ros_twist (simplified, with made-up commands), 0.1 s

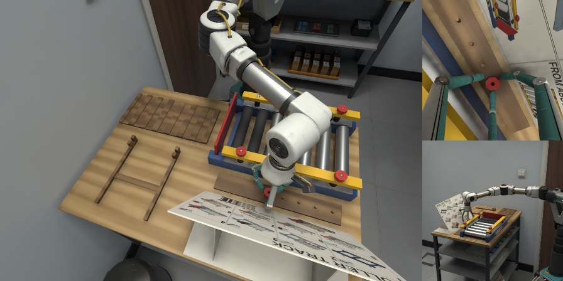R 614 -650 20, 0 0 -100, -45 -89 0, 42, tips 0 -27 199, 24 14 200, -24 14 199. Base. Camera 720 -915 683, -47 33 -82, 65 75 -7

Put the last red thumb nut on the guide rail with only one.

twist: {linear: {x: 0.000, y: 0.000, z: 0.000}, angular: {x: 0.00, y: 0.00, z: 0.00}}
gripper: {position: 0.036}
thumb: {thumb_x: 0.000, thumb_y: 0.025, thumb_z: 0.000}
index: {index_x: -0.025, index_y: -0.011, index_z: -0.001}
middle: {middle_x: 0.020, middle_y: -0.016, middle_z: 0.000}
cmd_vel: {linear: {x: 0.000, y: 0.000}, angular: {z: 0.00}}
